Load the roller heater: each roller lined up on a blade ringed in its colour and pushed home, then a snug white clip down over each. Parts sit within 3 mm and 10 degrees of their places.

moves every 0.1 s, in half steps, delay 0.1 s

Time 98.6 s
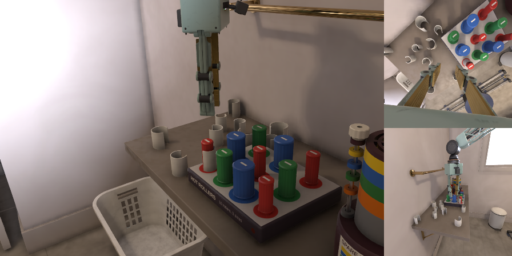C523 R508563444499600499474499403052e408434397

R513550595
R511554586
R509554570
R506552546
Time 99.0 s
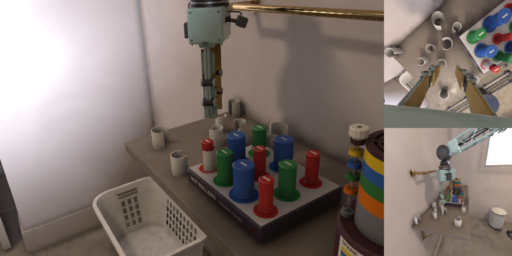C523 R511572463499600499474499403052e411452409

R506546525
R502526510
hold
hold
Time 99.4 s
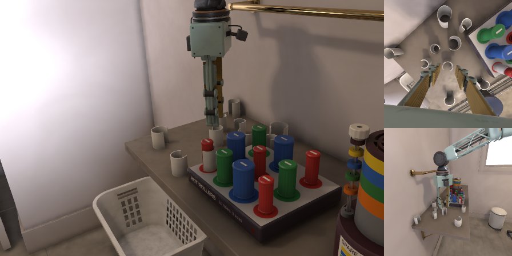C523 R512580468500600499474499403052e413462413

hold
R500534500
R500560502
R502564502
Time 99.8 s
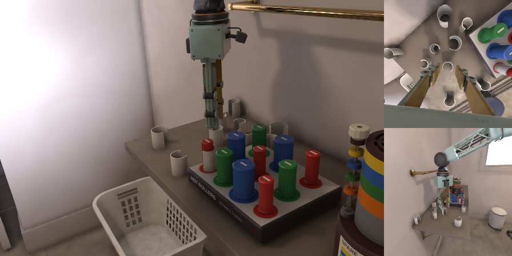C523 R512583467500600500474500403052e413462413

R500538500
R500516500
hold
hold
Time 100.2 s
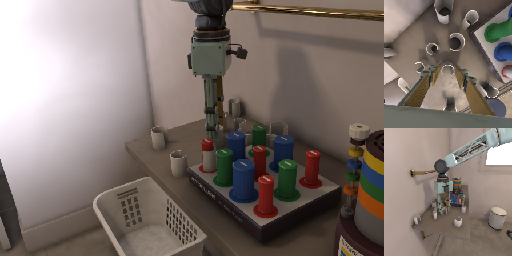C523 R512591468500600500474500403052e414467414

R500498500500498500460
R500500500500498500460
R500500500500500500460
R500500500500502500460
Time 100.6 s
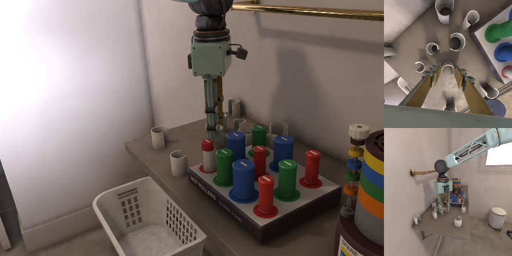C523 R512591468500600500475500403040e414468414

R500500500500500500490
R500500500500500500490
R500494500500500500490
R502472498
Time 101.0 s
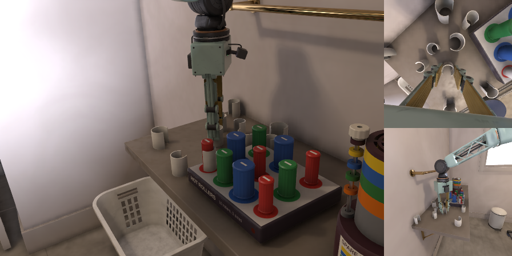C523 R512591468500600500474500403039e414467414

R500444492500502500500
R501418475
R501412457500502500500
R502416434500504502500
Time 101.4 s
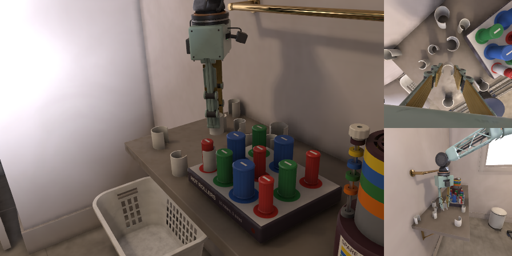C523 R512579464501600500473501404039e413459412

R502428418
R504448405498504502500
R503460399
R504468395497504503500
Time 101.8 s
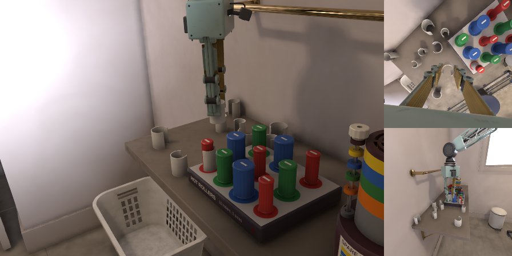C523 R512565447501600501471502404039e410441401

R506476394497504503500
R505480392498504502500
R505486392498504502500
R504490397
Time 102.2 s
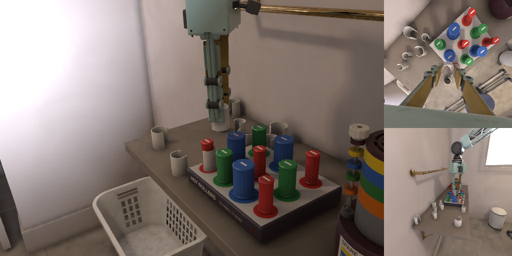C523 R512560424501600501468501405039e410430388

R504500407496502501500
R503512430496502501500
R501520457498502500500
R502516479
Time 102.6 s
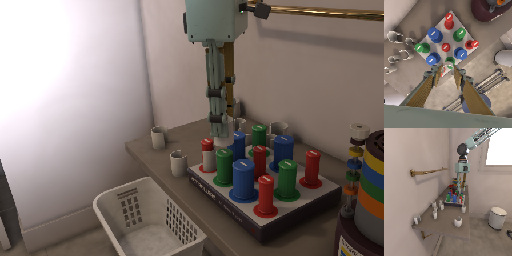C523 R512560407500600501467501406039e410424377

hold
hold
hold
R500508502
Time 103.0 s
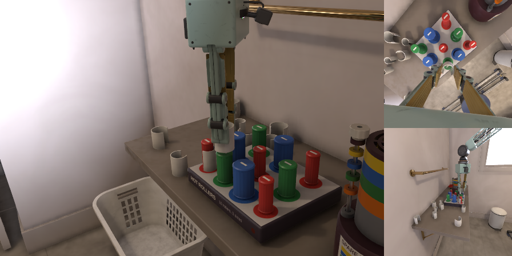C523 R512562405500600500466500406039e411425376

R498514500
R500524500
R500526500
R500538500
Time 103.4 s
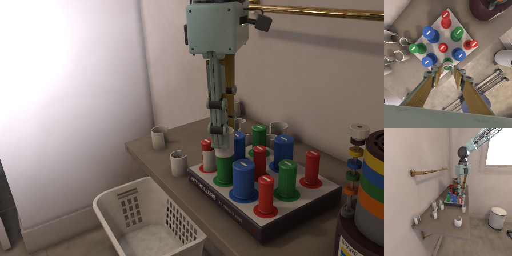C523 R512565405500600500466500406039e411426376

R498550500
R498564500
R498568500
R498566500
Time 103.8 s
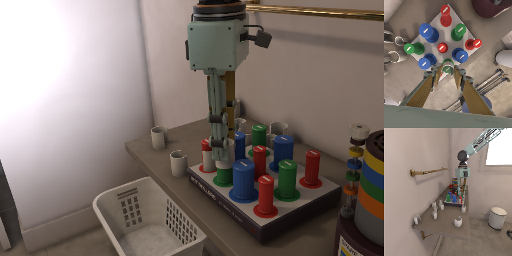C523 R512573405500600500466500406039e413430377

R498562500
R498552498
R498540498
R498524498
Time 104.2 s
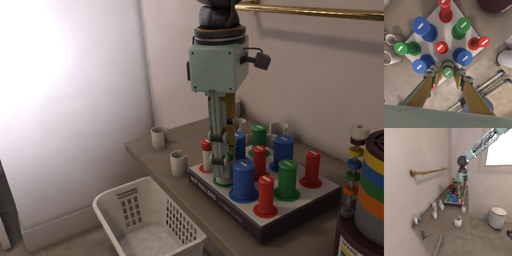C523 R512581406500600500466501406039e416434378

hold
hold
R500510500
R500506500498500500510
R500504500498500500509
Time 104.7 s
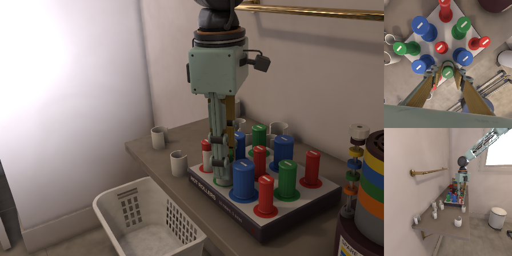C523 R512582406500600501466501406039e416435378

hold
hold
R500492500
R500470500
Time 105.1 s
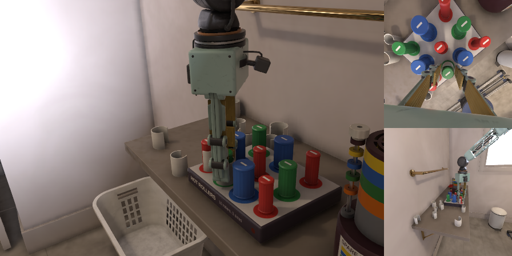C523 R512582406500600500466500406049e416435378

R500440500
R500410502
R495400507
R486400521
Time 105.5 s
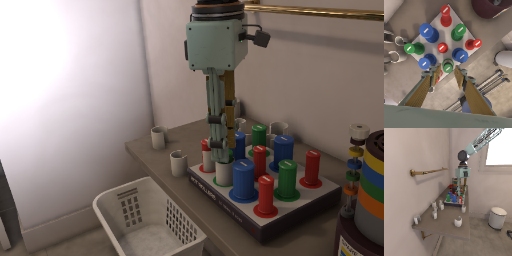C523 R512569406501600500466500406049e413429377

R474418539
R458466562
R448514581500500502512
R444540590
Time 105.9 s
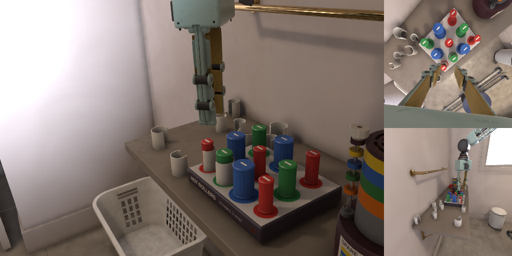C523 R506555416501600500466501406049e406419380

R442542590
R442538589
R443540588
R443540588
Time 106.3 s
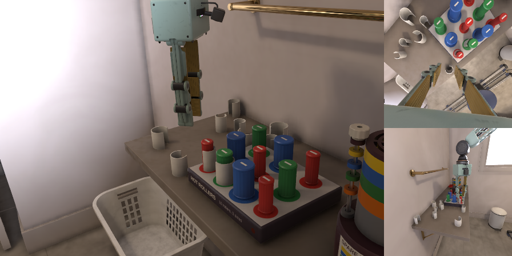C523 R495564435501600500466500406051e402420392

R443540588
R443538588
R443538586
R446536581
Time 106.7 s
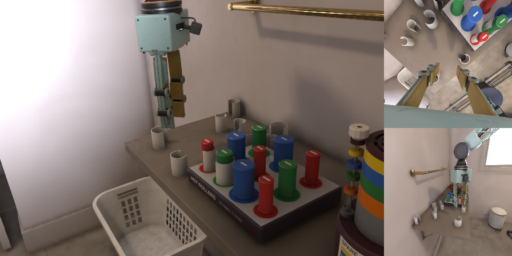C523 R484572454500600500466500406061e398422404

R451534576
R460528562
R471520545
R484508522
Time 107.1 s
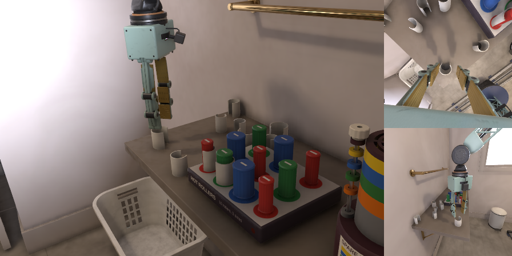C523 R474579469500600499466499406061e394426415

R495502507
hold
hold
R500532500
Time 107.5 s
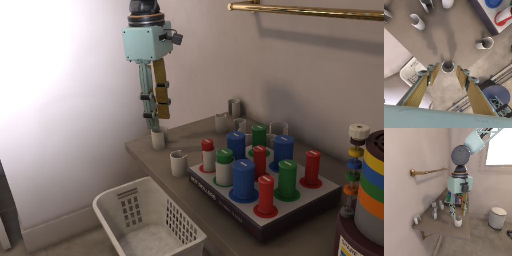C523 R473580471500600500466500406061e393427417

R500560500
R500564500
R500538500500502500500
R498514500
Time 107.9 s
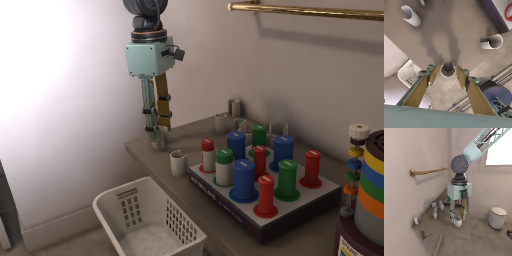C523 R473590471500600500466500406061e396432418

hold
hold
R500498500500500500460
R502500500500500500460
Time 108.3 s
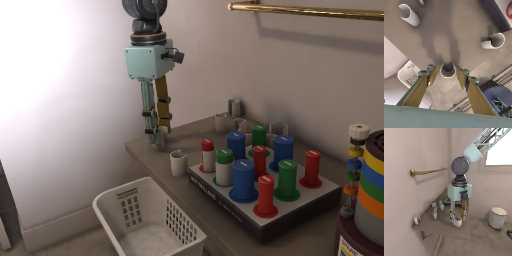C523 R473591471500600500466500406061e396433419

R500500500500500500460
R500498500500500500460
R500500500500500500490
R500500500500498500490
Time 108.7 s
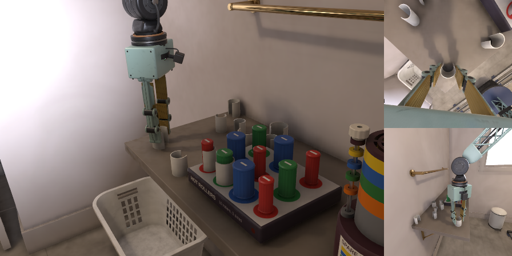C523 R473591471500600500466500406047e396433419

R502496500500500500490
R509476494500500500500
R519454482
R537440463
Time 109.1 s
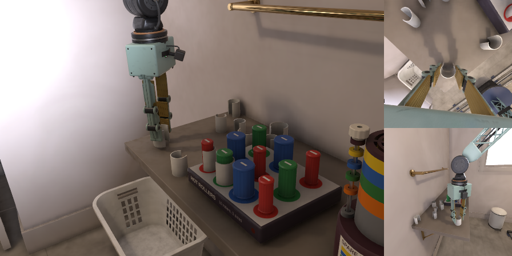C523 R474588470500600500466500406047e396433418

R556444449
R566450438
R570454436
R572458435
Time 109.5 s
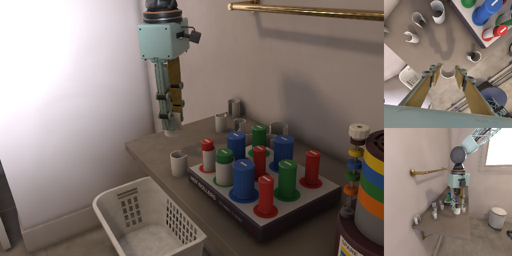C523 R486576458499600501466500406047e399428410

R573458433
R573460433
R573462433
R573464433
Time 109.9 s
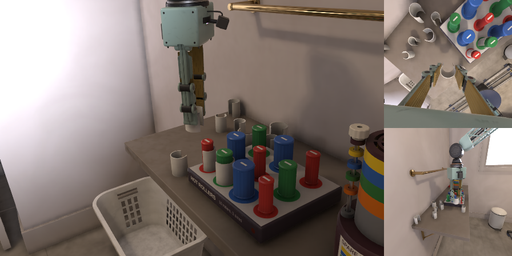C523 R500567444499600501466500406047e405430400

R573466433
R572474435
R565484441
R549500454
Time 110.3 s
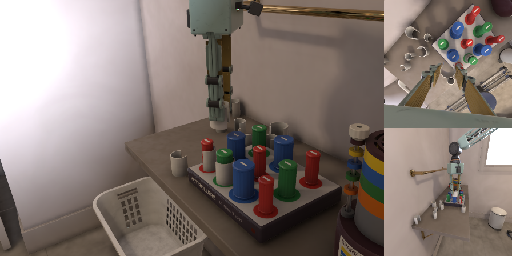C523 R515561430499600501466500406047e411434391

R532510470
R515514486
hold
hold
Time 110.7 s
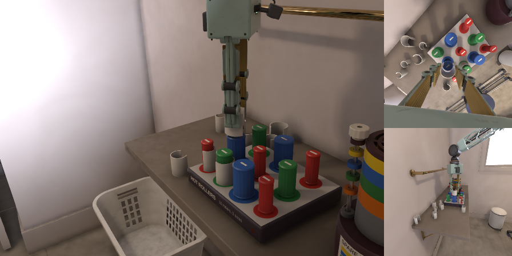C523 R521562424499600500466500406047e416440387

hold
R500506502
R502514502
R502522500
